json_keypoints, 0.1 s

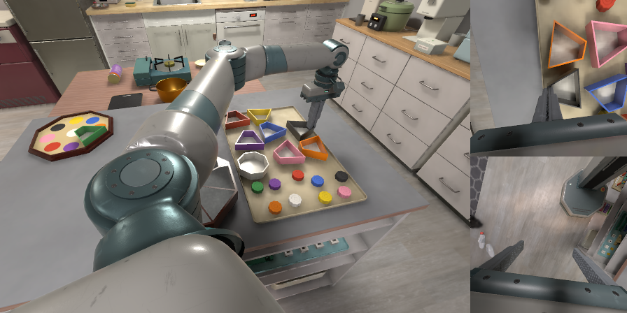R 438 -394 294, 0 0 -100, 0 100 0, 128. L 670 538 41, 0 0 -100, -98 18 0, 2. Base. Head 62 44. Camera 93 73 535, 33 63 -70, 88 -47 0
{"right": {"points": [438.0, -394.1, 413.9, 437.8, -468.1, 293.9, 437.8, -320.1, 294.0]}, "left": {"points": [670.1, 538.7, 161.0, 658.7, 540.4, 41.0, 680.8, 536.5, 40.9]}, "base": [0.0, 0.0, 0.000], "head": [1.083, 0.770]}

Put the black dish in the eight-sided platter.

{"right": {"points": [437.5, -394.4, 414.0, 437.4, -468.3, 294.0, 437.4, -320.3, 294.1]}, "left": {"points": [666.6, 541.1, 207.8, 656.3, 542.6, 87.8, 676.0, 539.1, 87.8]}}
